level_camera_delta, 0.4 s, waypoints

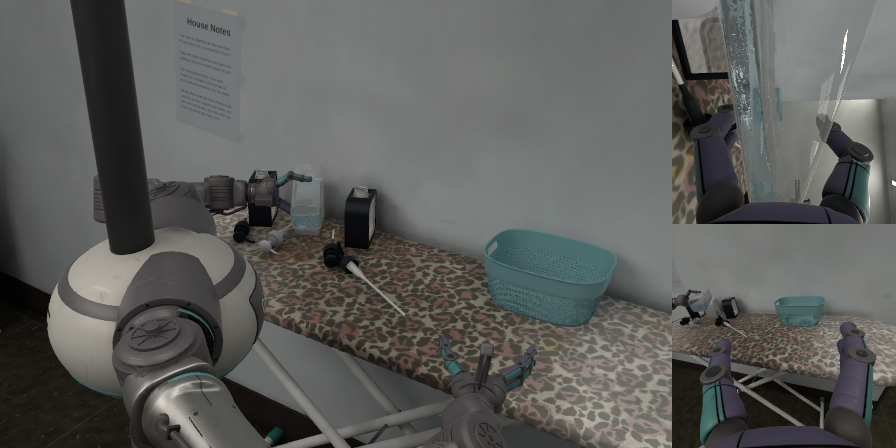R 171 480 673, 31 0 95, 95 0 -31, 83, tips 0 -50 96, 8 49 97, -8 49 97. L -60 528 1270, 100 1 0, 1 -99 -12, 51, tips 0 31 96, 8 -32 97, -8 -32 97. Camera 1385, 0 42 91, 100 1 0

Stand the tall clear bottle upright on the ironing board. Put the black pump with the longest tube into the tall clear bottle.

R500500500 L500501500504500500486t500476494i500522496m500522496
